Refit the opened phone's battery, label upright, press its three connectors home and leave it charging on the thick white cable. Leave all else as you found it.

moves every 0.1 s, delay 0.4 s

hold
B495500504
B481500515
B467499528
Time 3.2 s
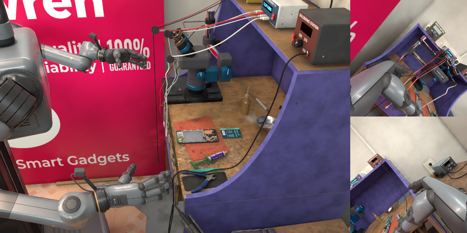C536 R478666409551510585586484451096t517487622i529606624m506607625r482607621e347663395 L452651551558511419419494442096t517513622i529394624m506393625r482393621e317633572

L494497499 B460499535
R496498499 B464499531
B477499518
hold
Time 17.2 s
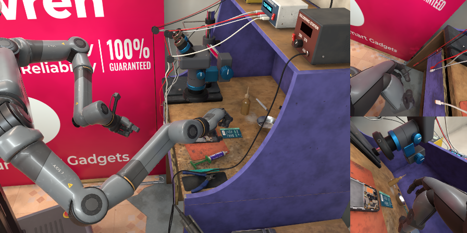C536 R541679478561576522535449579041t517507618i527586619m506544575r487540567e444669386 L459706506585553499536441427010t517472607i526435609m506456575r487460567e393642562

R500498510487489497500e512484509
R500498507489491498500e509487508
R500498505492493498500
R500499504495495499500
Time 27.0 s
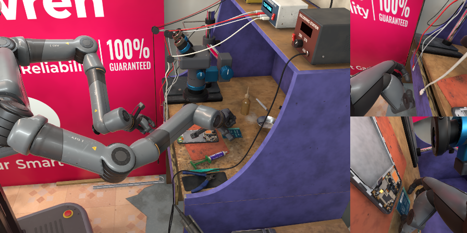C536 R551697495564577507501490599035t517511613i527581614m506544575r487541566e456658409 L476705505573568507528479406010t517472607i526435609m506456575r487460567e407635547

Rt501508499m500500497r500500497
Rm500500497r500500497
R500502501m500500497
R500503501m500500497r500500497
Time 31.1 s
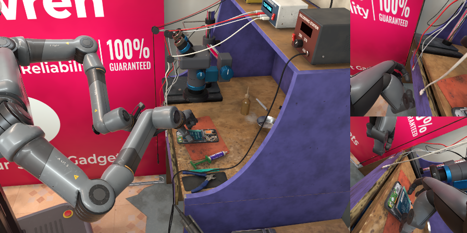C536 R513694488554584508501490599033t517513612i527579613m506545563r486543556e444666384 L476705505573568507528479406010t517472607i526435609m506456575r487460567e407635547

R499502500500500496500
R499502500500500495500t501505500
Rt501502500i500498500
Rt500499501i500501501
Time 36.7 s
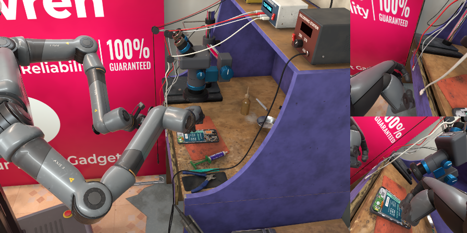C536 R515685485532590528515466593000t528541582i523544622m506544575r487541567e443665380 L476705505573568506528479406010t517472607i526435609m506456575r487460567e407635547

R502500496507502509500t498501499
R501500497505501506500t499501499i500501501
R500499499503500503500t499502499
Ri500498500
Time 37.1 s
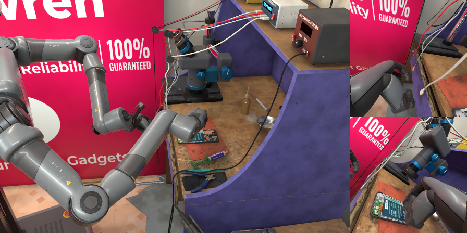C536 R515685483519590539525458587000t526541581i524548624m506544575r487541567e442665379 L476705505573568507528479406010t517472607i526435609m506456575r487460567e407635547

hold
hold
hold
hold
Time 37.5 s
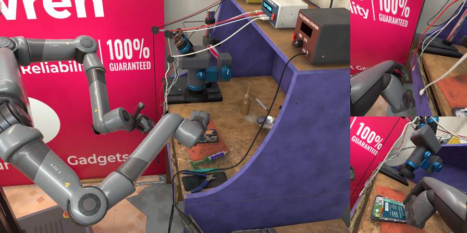C536 R516685482511588546530453583000t524543581i524550625m506544575r487541567e441666379 L476705505573568507528479406010t517472607i526435609m506456575r487460567e407635547

R491505500
R482511499
R474516499
R472518499
R481519500
R492518501500500501500 L500500500
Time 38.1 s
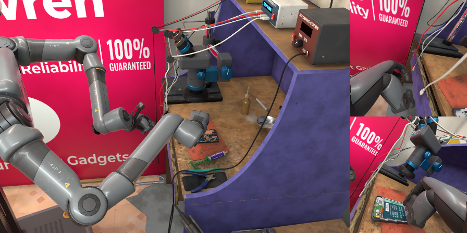C536 R513686482510588546530453583000t524544581i524548624m506544575r487541567e439668377 L476705505573568507528479406010t517472607i526435609m506456575r487460567e407635547

R499517501
R500516499i500499500
R500515499
R500513500i500498499
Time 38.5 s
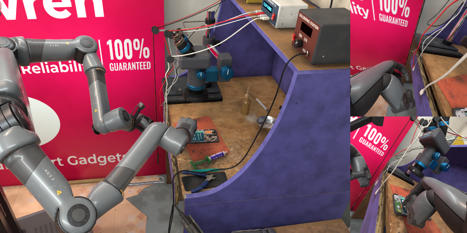C536 R504693482511588546530453583000t524544581i524548624m506544575r487541567e434671374 L476705505573568506528479406010t517472607i526435609m506456575r487460567e407635547

R501505500i500497499
R502496500
R512490500
R523488499i500498499
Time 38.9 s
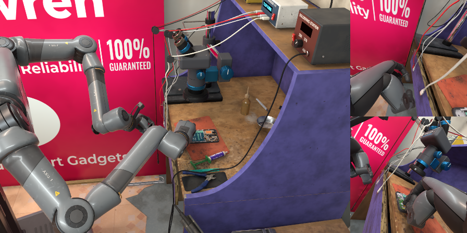C536 R504695482511587547530452582000t524544581i524549624m506544575r487541567e433672374 L476704505573568507528479406010t517472607i526435609m506456575r487460567e407635547

R533492497i500499500
R539498497
R540501497
R535503498
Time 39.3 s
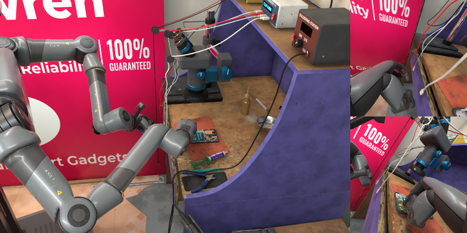C536 R507692482510588546531454583000t524544581i523547624m506544575r487541567e436670376 L476705505573568507528479406010t517472607i526435609m506456575r487460567e407635547

R522508499
R509513499
R502516499
R500517499
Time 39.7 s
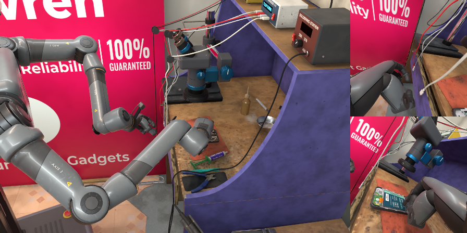C536 R522691481510588546531454583000t524544581i523547624m506544575r487541567e443667383 L476705505573568507528479406010t517472607i526435609m506456575r487460567e407635547

R500516499
R500514499
R500506500
R499498501
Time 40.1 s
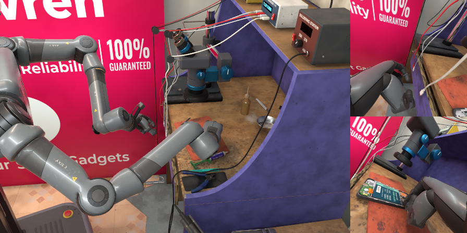C536 R528694480510588547530453583000t524544581i524547624m506544575r487541567e445667387 L476704505573568507528479406010t517472607i526435609m506456575r487460567e407635547

R494494504i500497499
R490493507
R491500506
R495510503i500499500
